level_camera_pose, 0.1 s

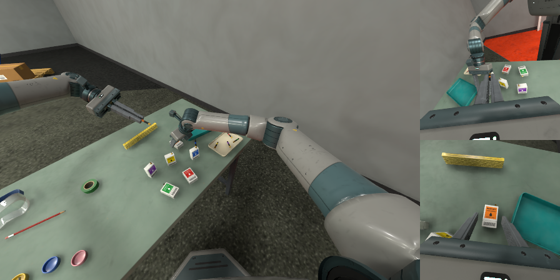R -184 571 552, -41 85 33, 63 0 78, 69. L -299 362 481, 85 50 -16, -30 21 -93, 6. Camera 611, 0 71 70, 100 0 0
R454643388459585533563500578069 L425590370585550484470521407006

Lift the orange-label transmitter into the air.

R452648390459585534563500577069 L425590370585550484470521407000
